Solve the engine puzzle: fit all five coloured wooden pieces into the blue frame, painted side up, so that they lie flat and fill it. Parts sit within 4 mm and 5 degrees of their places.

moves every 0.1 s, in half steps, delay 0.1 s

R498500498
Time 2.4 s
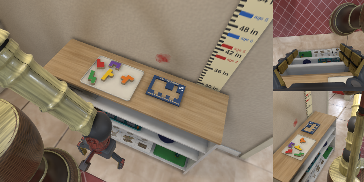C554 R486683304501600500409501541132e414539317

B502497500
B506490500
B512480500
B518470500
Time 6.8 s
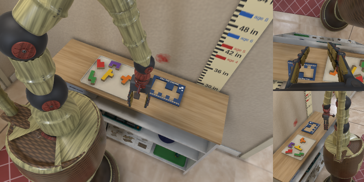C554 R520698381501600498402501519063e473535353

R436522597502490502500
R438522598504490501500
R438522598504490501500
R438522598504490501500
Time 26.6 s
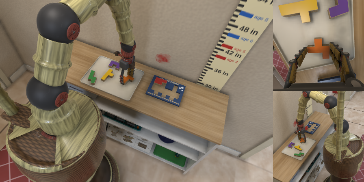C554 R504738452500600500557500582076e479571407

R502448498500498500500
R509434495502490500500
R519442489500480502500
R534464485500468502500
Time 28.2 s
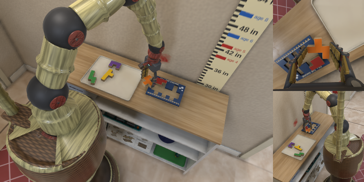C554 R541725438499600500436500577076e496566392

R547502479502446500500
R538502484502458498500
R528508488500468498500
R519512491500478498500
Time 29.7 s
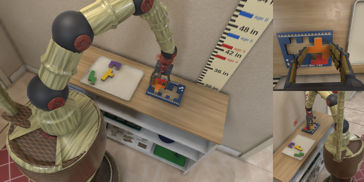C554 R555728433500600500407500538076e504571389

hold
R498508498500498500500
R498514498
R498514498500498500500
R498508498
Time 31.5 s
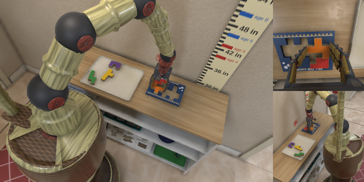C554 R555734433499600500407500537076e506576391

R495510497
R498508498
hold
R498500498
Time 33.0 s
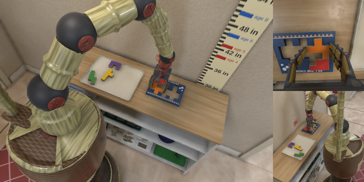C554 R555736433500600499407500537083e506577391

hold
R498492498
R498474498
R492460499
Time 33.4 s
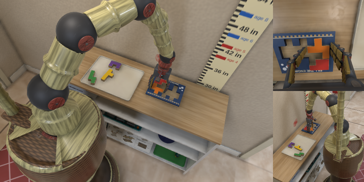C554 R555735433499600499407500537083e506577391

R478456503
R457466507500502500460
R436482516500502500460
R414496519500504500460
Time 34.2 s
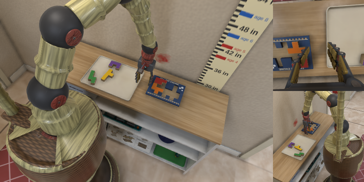C554 R529727439501600499408501540059e491565394

R387500525502504502500
R387500525500506502500
R387500527500506502500
R387502527500504502500
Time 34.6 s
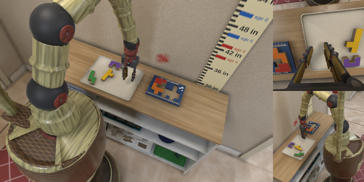C554 R503727446501600500410501544038e475562400

R387502525500504502500
R390500525500504502500
R402500523502504502500
R418504519500504502500
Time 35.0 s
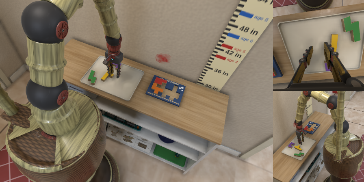C554 R480727451501600500411501546038e462560404

R437510514500504502500
R455514511
R470516505
R482512503
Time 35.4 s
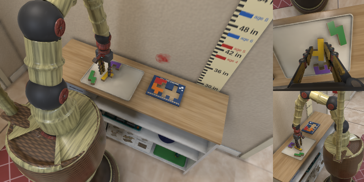C554 R470729454500600500412501548038e457561407

hold
R500502498
hold
hold
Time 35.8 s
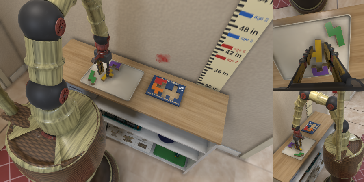C554 R469731454500600500412500548038e456563408

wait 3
R501500496
hold
hold
R502500498
hold
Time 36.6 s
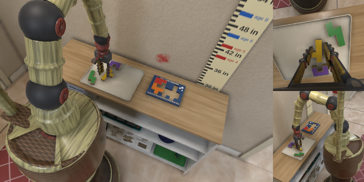C554 R469731454500600500412500548038e456563408

R500508498
R498516498500502500500
R497526496
R500528498500500500478
R499526496
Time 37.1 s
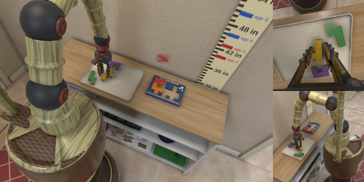C554 R469733454500600500413500549038e456565410

R500516498502500500500
hold
hold
hold
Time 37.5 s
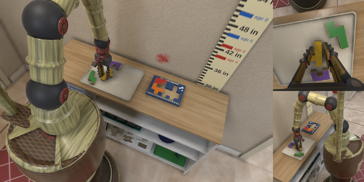C554 R468737454500600500412500548029e457568412

hold
hold
hold
R502476498
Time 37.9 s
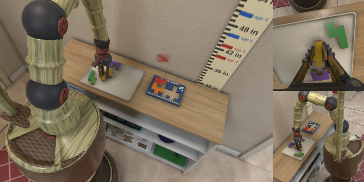C554 R468737454500600500412500548024e457568412

R503450495
R515434494500494500500
R531442491500486500500
R555464488500474500500
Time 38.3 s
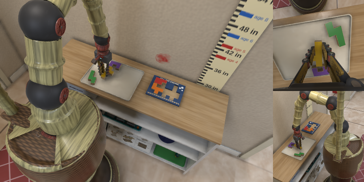C554 R470727453500600500411500546024e457559405

R575488485500466500500
R592500480498458500500
R602500478500452498500
R606500476500450498500
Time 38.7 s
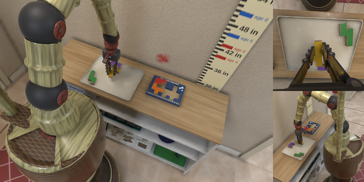C554 R486724451499600500402499522024e467559401

R605500474502450498500
R608498476502450498500
R607500474500448498500
R608500476500448498500
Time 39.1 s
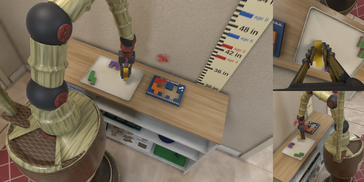C554 R508724446499600500401500486024e479561397

R608500476500450500500
R606500478502450500500
R606500476502448498500
R606500476502448498500
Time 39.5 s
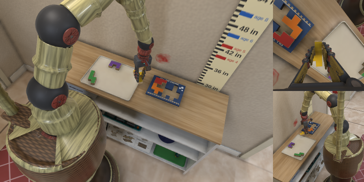C554 R528724442499600500410499456024e489564394

R606500476500450498500
R606500478500450498500
R604500478502450498500
R594498480502454498500
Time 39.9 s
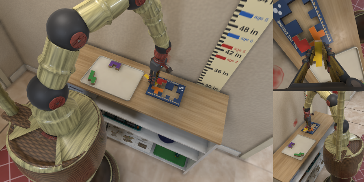C554 R550724438499600500432499427024e500569391

R582500481500460498500
R564504484500468498500
R547508489500476498500
R529510492502484498500
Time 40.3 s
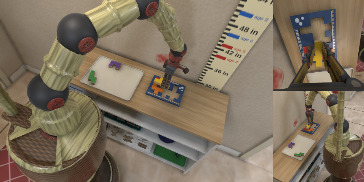C554 R568725434499600500456499410024e509574388

R517510495502490498500
hold
R500502498
hold
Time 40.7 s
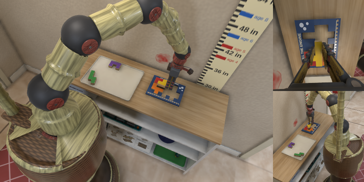C554 R573727433500600500463500407024e511577387

hold
R499508496
R499514496
R497516496
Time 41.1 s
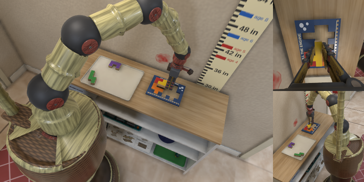C554 R573728433500600500463500407024e512577387

R498508498
hold
hold
hold
R498500498
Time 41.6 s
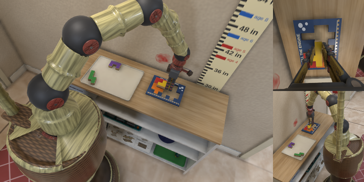C554 R573730433500600500463500407024e512579388

hold
R496504499
R496508499
R496512499
R498512498
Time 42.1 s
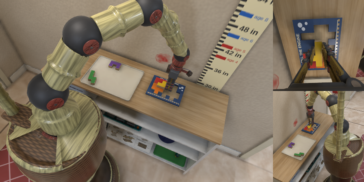C554 R573731433500600500463500407024e513580388

R498512498
R497512496
R497510496
R498510498
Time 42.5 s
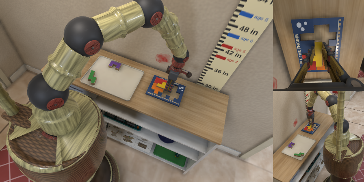C554 R573734433500600500463500407024e513582389

R498510500
R496508501
hold
R495500497
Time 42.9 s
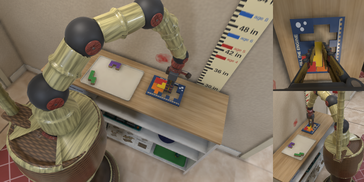C554 R573735433500600500463500407024e514583389

hold
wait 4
R498500498500500500510
R500500500500500500506
hold
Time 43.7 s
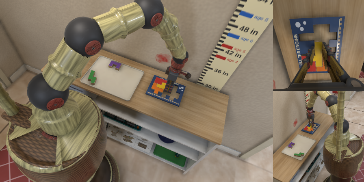C554 R572735433500600500463500407024e514583389

R498500498
hold
hold
R498494498
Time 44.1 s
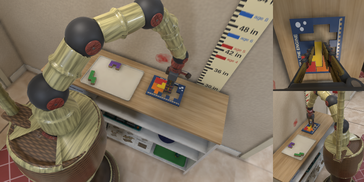C554 R572735433500600500463500407030e514583389

R498478498
R496462501
R483458507
R466468515500500500533
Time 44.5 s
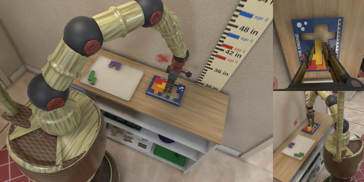C554 R572732433500600500463500407030e512580388

R448484528500498500500
R433494539
R418500545
R409500550
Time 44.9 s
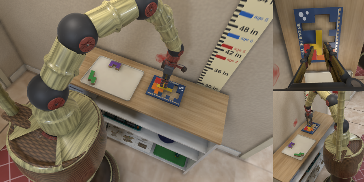C554 R563727439500600500464500407035e506575391

R403500551500498502500
R403498553
R403498553
R405500553
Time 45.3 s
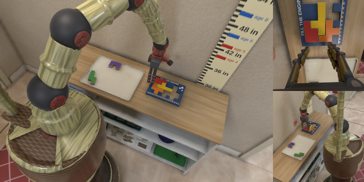C554 R541727451500600500464500407063e494571399

R403502551500498500500
R403500553
R403498555
R405500553
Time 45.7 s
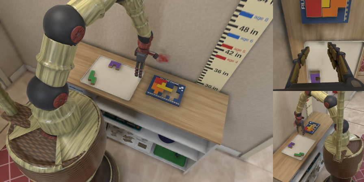C554 R522727462501600500465500406063e482570406

R405500551500498502500
R407500551
R416500547
R427502539
